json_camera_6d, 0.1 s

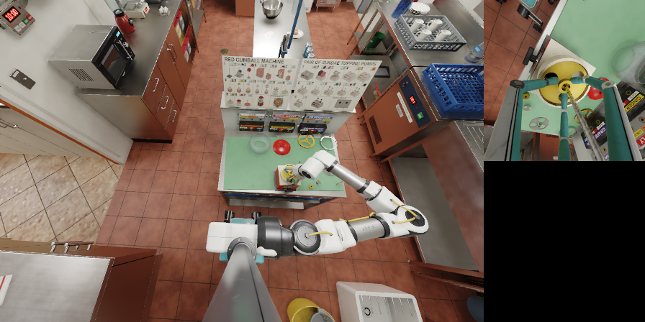R 307 81 1013, -2 15 99, -3 -99 15, 28, tips 0 -20 199, 17 10 199, -18 10 199. Base. Camera 2029, -1 -40 -92
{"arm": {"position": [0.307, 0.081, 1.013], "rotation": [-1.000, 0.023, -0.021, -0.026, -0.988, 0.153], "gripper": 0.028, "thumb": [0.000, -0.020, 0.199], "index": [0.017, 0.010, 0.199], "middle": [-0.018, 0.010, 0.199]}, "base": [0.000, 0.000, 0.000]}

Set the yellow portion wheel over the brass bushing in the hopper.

{"arm": {"position": [0.308, 0.084, 1.020], "rotation": [-0.999, 0.024, -0.021, -0.027, -0.988, 0.153], "gripper": 0.013, "thumb": [0.000, -0.008, 0.195], "index": [0.000, 0.002, 0.193], "middle": [-0.001, 0.001, 0.192]}, "base": [0.000, 0.000, 0.000]}
